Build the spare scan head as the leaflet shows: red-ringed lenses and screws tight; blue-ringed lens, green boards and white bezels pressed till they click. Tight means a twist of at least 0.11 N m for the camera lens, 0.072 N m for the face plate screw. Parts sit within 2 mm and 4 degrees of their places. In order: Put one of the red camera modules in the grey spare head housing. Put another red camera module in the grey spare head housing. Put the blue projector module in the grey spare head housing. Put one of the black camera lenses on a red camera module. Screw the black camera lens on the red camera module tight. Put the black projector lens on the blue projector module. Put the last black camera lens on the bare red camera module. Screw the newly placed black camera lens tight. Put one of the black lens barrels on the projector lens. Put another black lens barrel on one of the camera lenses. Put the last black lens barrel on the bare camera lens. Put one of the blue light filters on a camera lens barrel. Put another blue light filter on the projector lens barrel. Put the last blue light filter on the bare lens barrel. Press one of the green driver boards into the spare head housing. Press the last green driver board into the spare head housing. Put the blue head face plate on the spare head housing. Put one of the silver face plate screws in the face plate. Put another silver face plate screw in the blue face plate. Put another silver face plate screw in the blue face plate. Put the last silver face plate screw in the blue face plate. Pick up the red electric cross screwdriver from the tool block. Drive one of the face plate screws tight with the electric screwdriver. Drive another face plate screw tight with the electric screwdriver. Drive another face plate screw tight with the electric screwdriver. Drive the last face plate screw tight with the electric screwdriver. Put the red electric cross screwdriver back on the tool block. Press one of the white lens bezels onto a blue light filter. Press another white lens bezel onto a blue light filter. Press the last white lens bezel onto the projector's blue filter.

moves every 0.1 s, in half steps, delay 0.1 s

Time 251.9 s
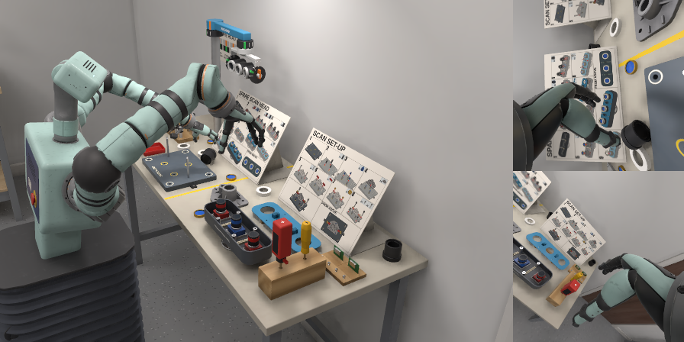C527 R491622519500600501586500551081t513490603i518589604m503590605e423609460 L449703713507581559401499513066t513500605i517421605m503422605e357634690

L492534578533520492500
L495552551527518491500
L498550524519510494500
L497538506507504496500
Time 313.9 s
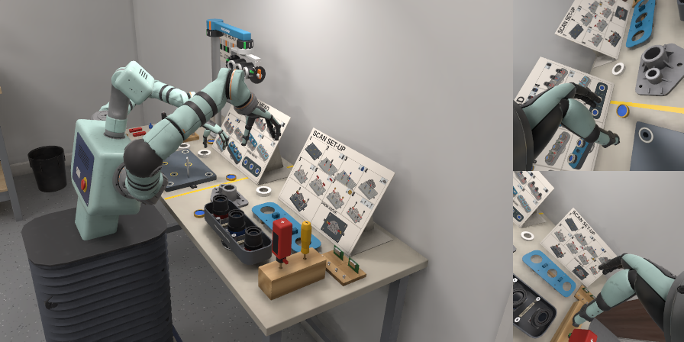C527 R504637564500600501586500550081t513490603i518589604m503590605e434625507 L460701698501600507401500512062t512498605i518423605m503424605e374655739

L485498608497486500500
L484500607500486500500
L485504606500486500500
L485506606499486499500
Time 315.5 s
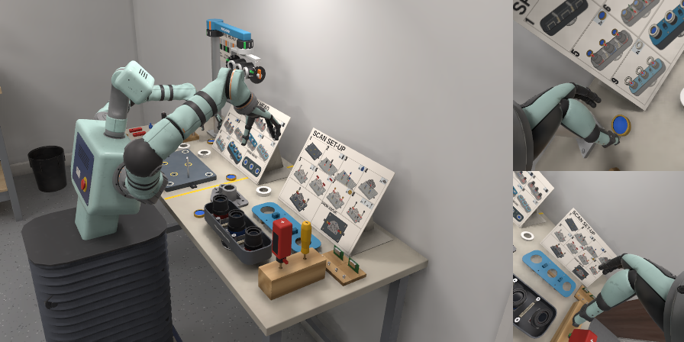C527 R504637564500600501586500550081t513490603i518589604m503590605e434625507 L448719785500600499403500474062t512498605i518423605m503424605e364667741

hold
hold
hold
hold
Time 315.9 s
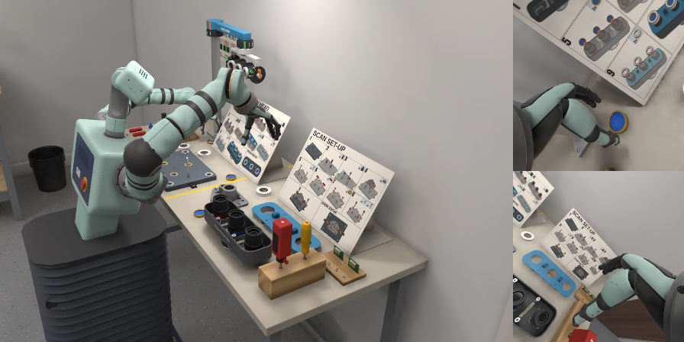C527 R503637564500600501586500550081t513490603i518589604m503590605e434625507 L448723785500600500403500474062t512498605i518423605m503424605e365669742

L500498497
hold
L500498494
hold
L499496496
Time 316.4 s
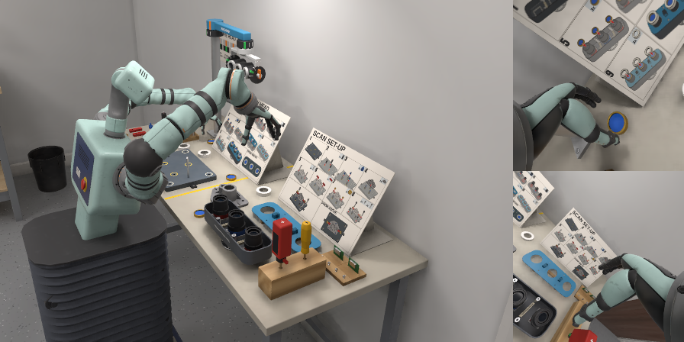C527 R503637564500600501586500550081t513490603i518589604m503590605e434625507 L449724785500600500403500474062t512498605i518423605m503424605e365669742

hold
L499496499
hold
L500508500
L499524501
L499534501
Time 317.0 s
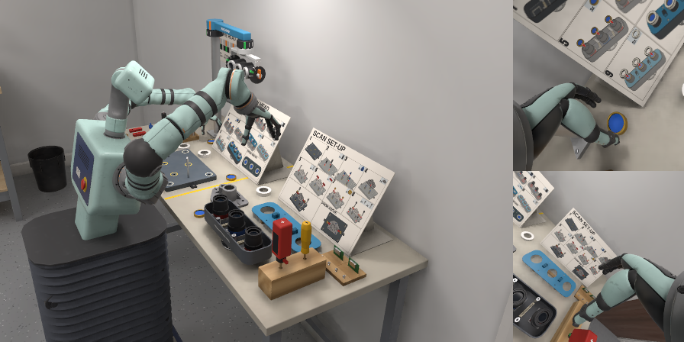C527 R503637564500600501586500550081t513490603i518589604m503590605e434625507 L449725785500600500403500474062t512498605i518423605m503424605e365670742

L499540501
L499532501
L497520500
L499508499
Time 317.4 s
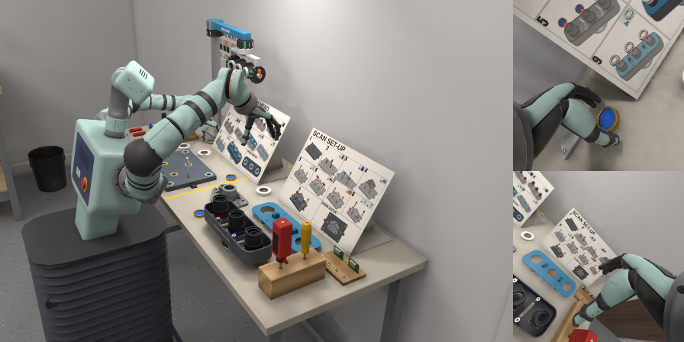C527 R504637564500600501586500550081t513490603i518589604m503590605e434625507 L449733786500600500403500474062t512498605i518423605m503424605e366674742

hold
hold
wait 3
L496496498
hold
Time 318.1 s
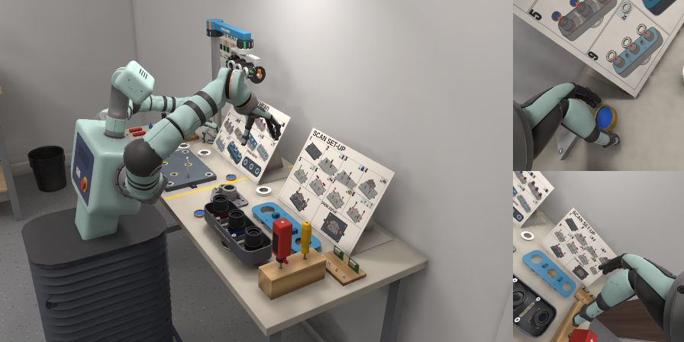C527 R503637564500600501586500550081t513490603i518589604m503590605e434625507 L449735786500600500403500474062t512498605i518423605m503424605e367675741

hold
Li500501500m500501500
Lt500495500i500505500m500505500
L499496499
Li500505500m500505500
Lt500496500i500505500m500505500
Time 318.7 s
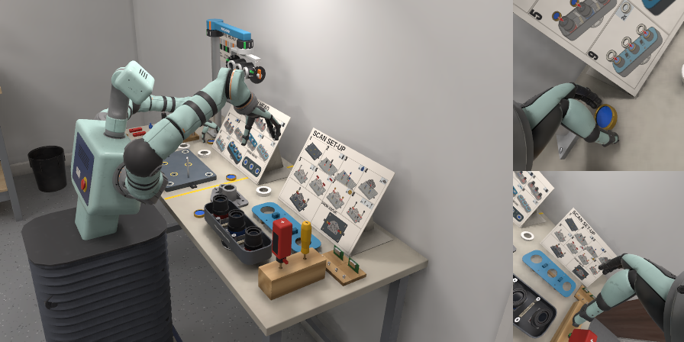C527 R503637564500600501586500550081t513490603i518589604m503590605e434625507 L448735786500600500403500474056t512495605i518427605m503427605e366675742

Lt500496500i500505500m500505500
Lt500496500i500505500m500505500
Lt500496500i500505500m500505500
Lt500496500i500505500m500505500
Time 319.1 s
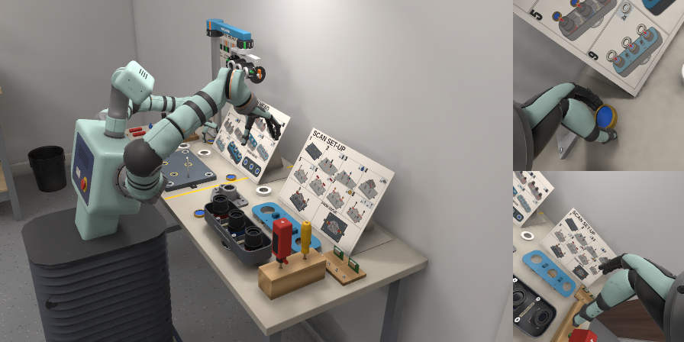C527 R503637564500600501586500550081t513490603i518589604m503590605e434625507 L448735786500600500403500474046t512491605i518433605m503433605e366675742

Lt500496500i500505500m500505500
Lt500501500i500501500m500505500
Lt500499500i500501500m500499500
Lt501493499i500504499m500500499
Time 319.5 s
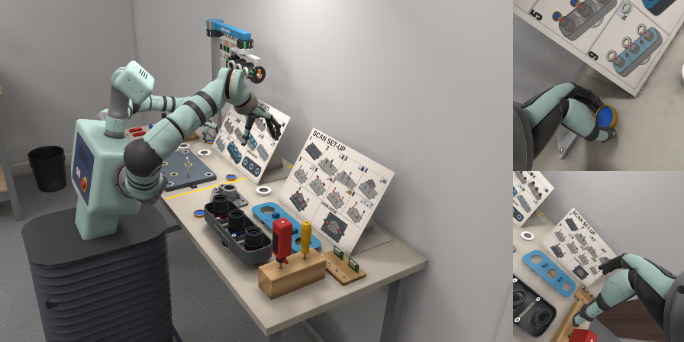C527 R503637564500600501586500550081t513490603i518589604m503590605e434625507 L448735786500600500403500474040t512490605i518436605m503438605e366675742

Lt501488499i500507499m500501500
Lm500503500
Lt500489499i499507499m500504500
Li499508499
Lm500504499
Lt501489499
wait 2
L499486499
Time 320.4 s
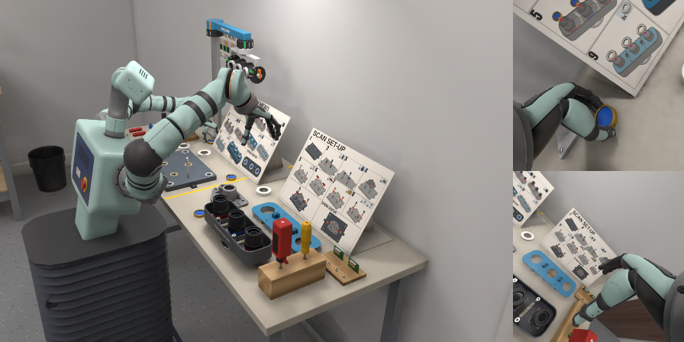C527 R503637564500600501586500550081t513490603i518589604m503590605e434625507 L448735786500600500403500474038t512488605i518437605m503438605e366675742

L499470499
L499450499
L499432499
L499440499
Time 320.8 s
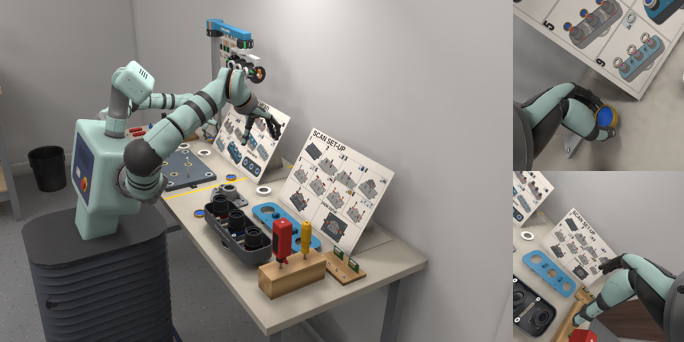C527 R504637564500600501586500550081t513490603i518589604m503590605e434625507 L448729786500600500403500474038t512488605i518437605m503438605e365672742

L499458499
L499476499
hold
hold
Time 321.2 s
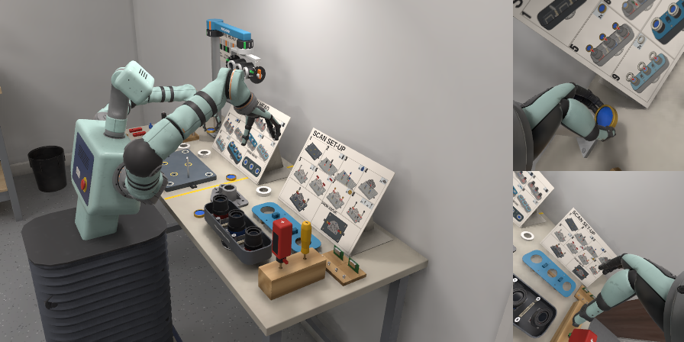C527 R503637564500600501586500550081t513490603i518589604m503590605e434625507 L448720786500600500403500474038t512488605i518437605m503438605e365668742

hold
R496490496 L497488497
R493476495e499480499 L497472497e502492496
R493462495501500499500e497462494 L497458497500500497500e503488492
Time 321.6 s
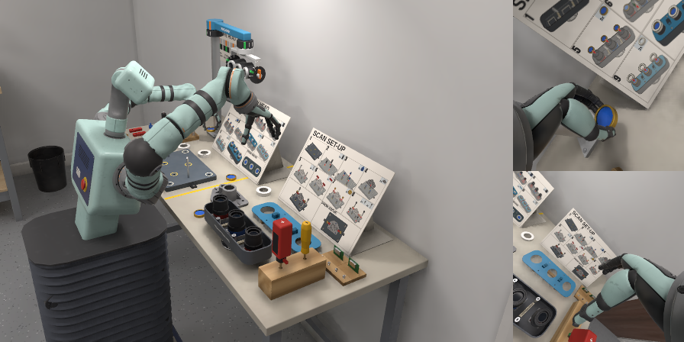C527 R503636564499600501586500550081t513490603i518589604m503590605e434625507 L448718786500600500403500474038t512488605i518437605m503438605e364668742

R493450495e500452494 L497448497e506482489
R493448495e504450499 L496446496e512482489
R499452499e504452499 L499450499e513480488
R500460500e504456496 L500458500e513476488
